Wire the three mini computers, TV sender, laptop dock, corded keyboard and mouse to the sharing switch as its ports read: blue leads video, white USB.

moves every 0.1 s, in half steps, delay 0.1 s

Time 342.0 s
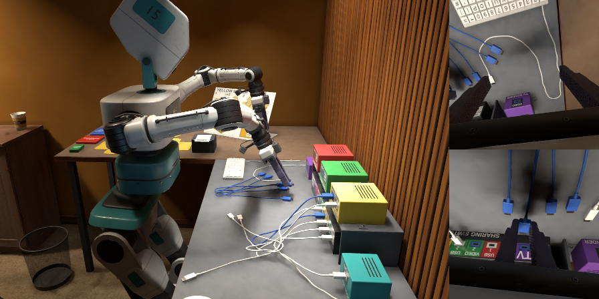C519 R559643556549587490520500598020e500561498 L544615627520598496519500598128e474558679

R519454426500492500500
R524468407498492499500e485474415
R526474399498490499500e480480412
R528478402500490500500e475484415
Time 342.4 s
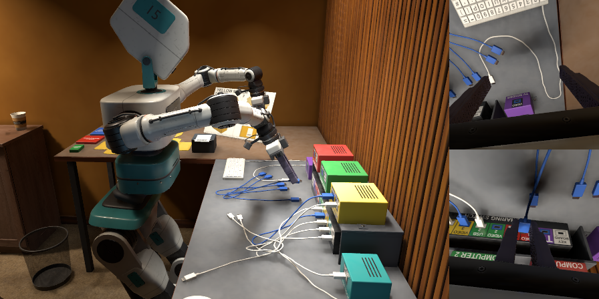C519 R563634539550586493514500599020e498554482 L544615627520598496519500598128e474558679

R531504419500494500500e483506438
R534532443498496499500e496524468
R530554471e506534493
R525560492e509532506
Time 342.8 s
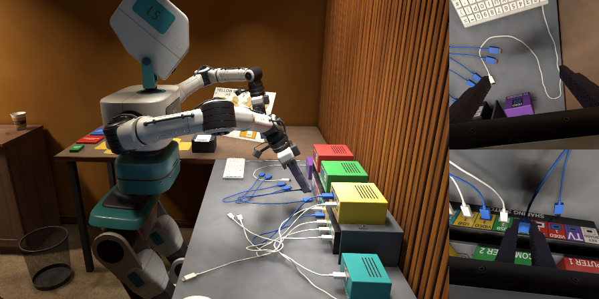C519 R570637524550586495509500600020e495555468 L544615627520598496519500598128e474558679

R515552500
R506540500
R502522499
hold
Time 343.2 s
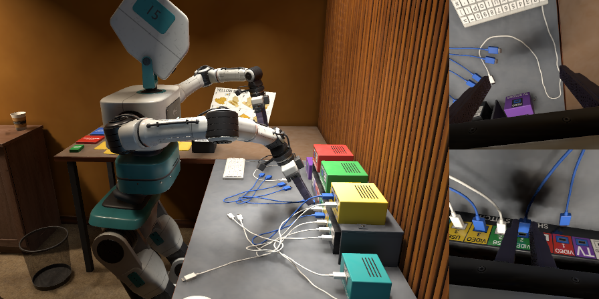C519 R573647523551586495509500600020e497562470 L544615627520598496519500598128e474558679

R500500500
hold
R502500501
R508500500
R512498501502500499500
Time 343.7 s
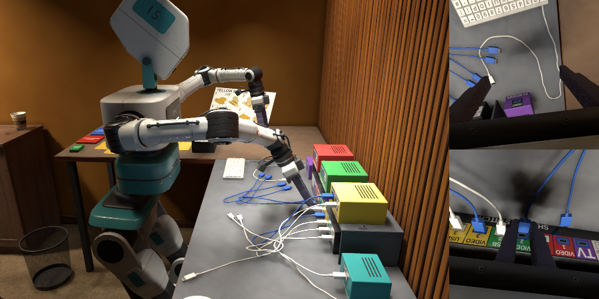C519 R573648523551586495509500600020e497562471 L544615627520598496519500598128e474558679

R515498500
R515498498501500498500
R517496498
R521496497499500496500
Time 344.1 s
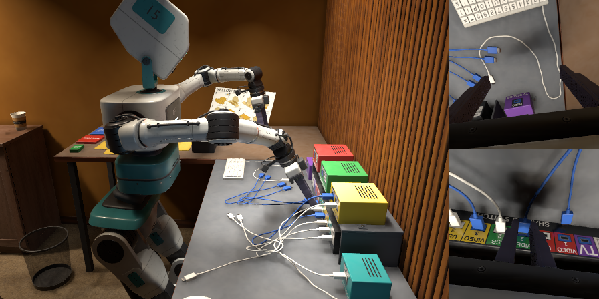C519 R576648523551586496509499600020e497563471 L544615627520598496519500598128e474558679

R528494497
R532494496
R532494496500498492500
hold
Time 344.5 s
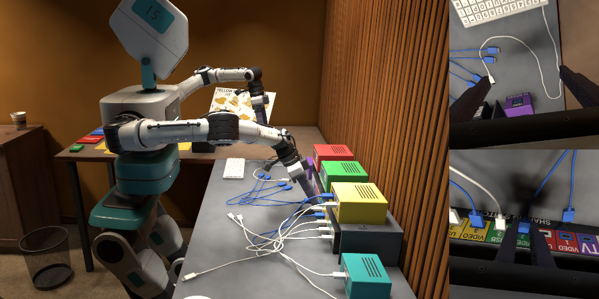C519 R577648523549587495509500600020e498564472 L544615627521598496519500598128e474558679

R523494498500500492500
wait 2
R517496498500500494500
R508496500501500496500
R504498501
